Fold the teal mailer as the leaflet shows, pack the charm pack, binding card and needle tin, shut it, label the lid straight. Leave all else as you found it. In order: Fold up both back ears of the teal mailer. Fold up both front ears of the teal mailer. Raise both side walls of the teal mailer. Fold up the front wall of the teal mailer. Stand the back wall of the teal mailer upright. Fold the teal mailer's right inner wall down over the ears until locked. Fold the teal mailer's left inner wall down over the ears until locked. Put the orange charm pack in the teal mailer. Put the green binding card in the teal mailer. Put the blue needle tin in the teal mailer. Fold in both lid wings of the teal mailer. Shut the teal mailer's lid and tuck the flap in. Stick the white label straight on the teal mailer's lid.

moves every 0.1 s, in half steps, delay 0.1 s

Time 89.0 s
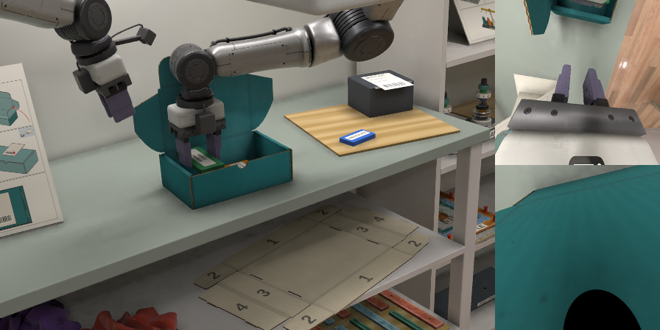C523 R471638581500600500587500549049e550579597 L440602562522597513548501412024e391524493

R500570500500500500510
R500534500500500500509
hold
hold
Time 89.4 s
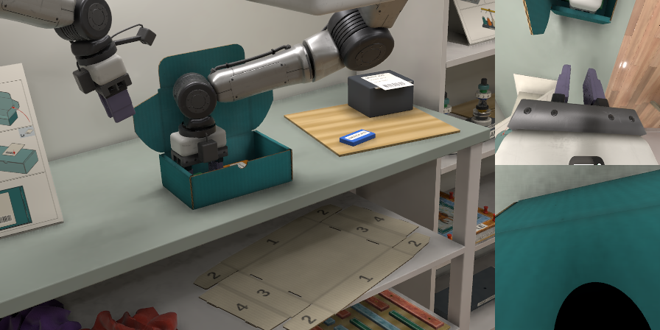C523 R471647580500600500587500550058e549581594 L440602562522597513548501412024e391523493

hold
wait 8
R501500503
hold
hold
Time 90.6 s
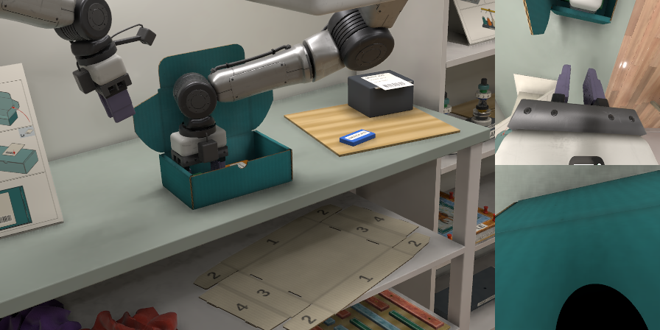C523 R471647581500600500587500550058e549580594 L440602562522597513548501412024e391524493

hold
R506458502e509490523
R513416506e519482539
R526402515e531478547
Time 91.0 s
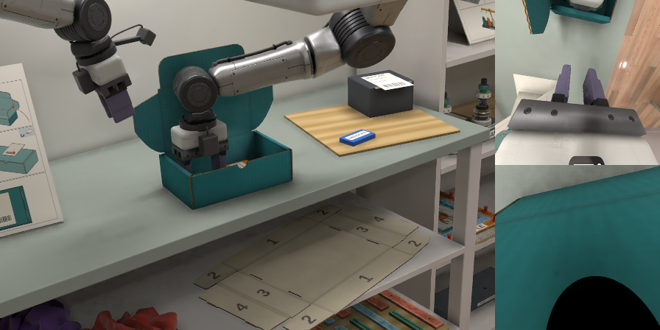C523 R472638581500600500587500550058e551579598 L440602562522597513548501412024e391524493

R542412521500498500528
R564436531500496500500
R583460541500494500500
R594482546498494499500
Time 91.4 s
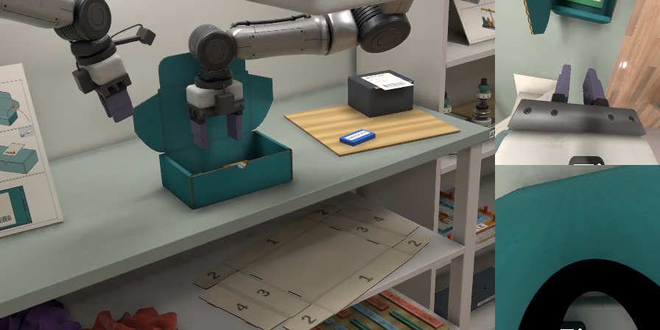C523 R485624588499600500585500552071e564575608 L440602562522597513548501412024e391524493

R595494545498496499500
R594498544501496498500
R594500544501494498500e593472526
R594500546500494500500e594466525
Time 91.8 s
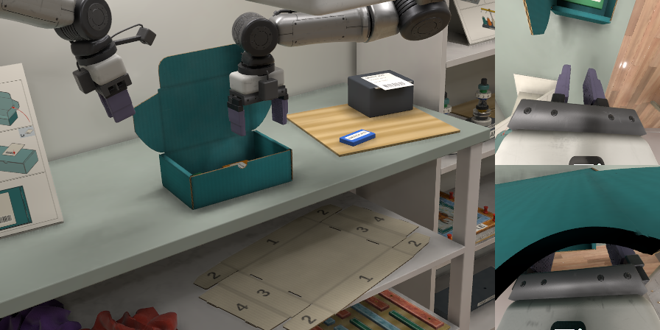C523 R505623597500600500583500555086e584571614 L440602562522597513548501412024e391523493

R593498548500494500500e595462520 L500500500
R593498548
R590498548498496499500
R587500556498494499500
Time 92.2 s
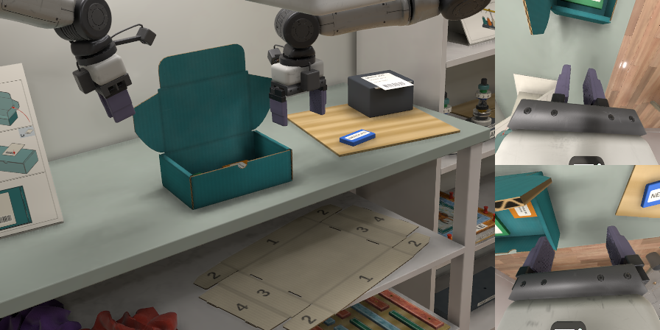C523 R525623607500600500581500558086e605562617 L440602562522597513548501412024e391523493

R584500561500494500500
R581500566500496500500
R577502571500496500500
R574510573501496498500
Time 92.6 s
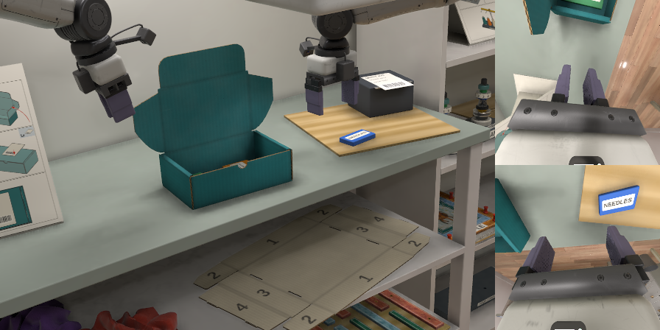C523 R542623621500600500579500561086e620552617 L440602562522597513548501412024e391523493

R566524566501496498500
R546554546500496500500e514492497
R527576525500496500500
R509554508
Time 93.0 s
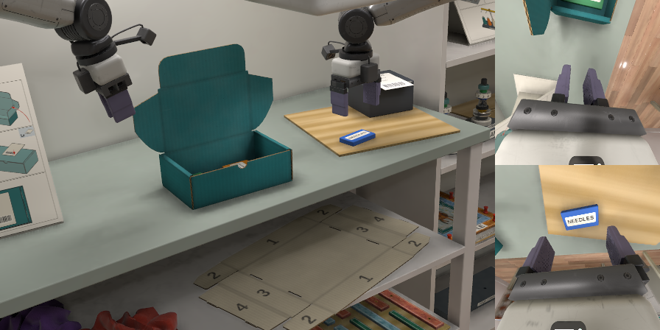C523 R553633632500600500577500564086e624550616 L440602562522597513548501412024e391524493

R502520501
hold
hold
R499524497
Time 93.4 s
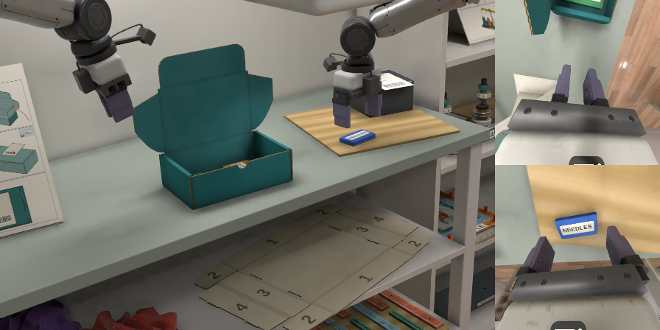C523 R553636632500600500577500564086e623551616 L440602562522597513548501412024e391524493

R499548497500500500497
R501550496
R501536498
R502520501
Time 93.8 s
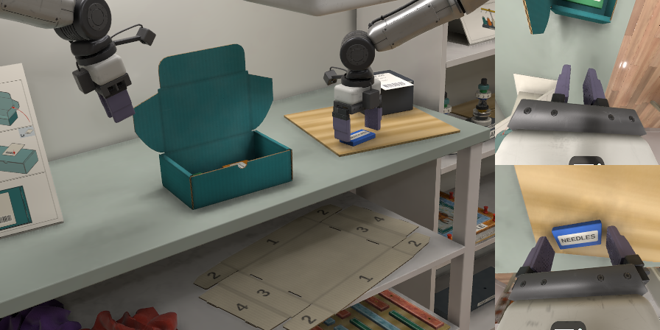C523 R553645632500600500577500564084e620556615 L440602562522597513548501412024e391524493

R502510501500500500497
R500504500500500500497
R500502500500500500497
R500500500500500500497
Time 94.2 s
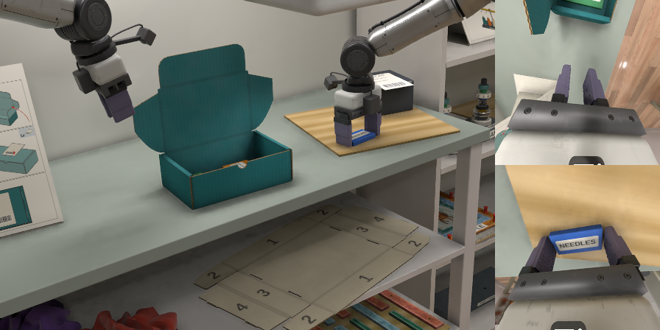C523 R553646632500600500577500564078e620557614 L440602562522597513548501412024e391524493

R500500500500500500497
R500500500500500500497
R500500500500500500497
R500500500500500500497
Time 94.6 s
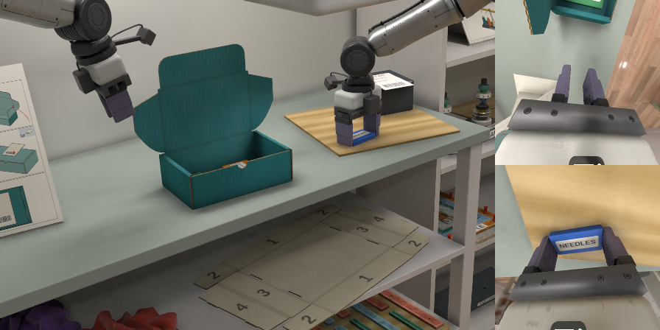C523 R553646632500600500577500564072e620557614 L440602562522597513548501412024e391524493

R500500500500500500497
hold
R500492500
R500454500
R497412498502502501500
R488396489500506500500
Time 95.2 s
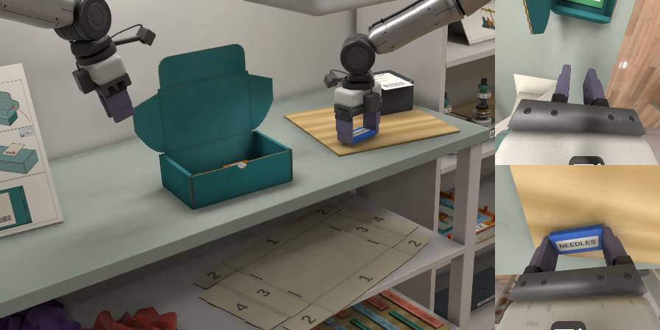C523 R553640632500600500577500564072e623552615 L440602562522597513548501412024e391524493

R473406472500508500500
R449438447500508500500
R431472430500508500500e458526508
R421492420498508499500
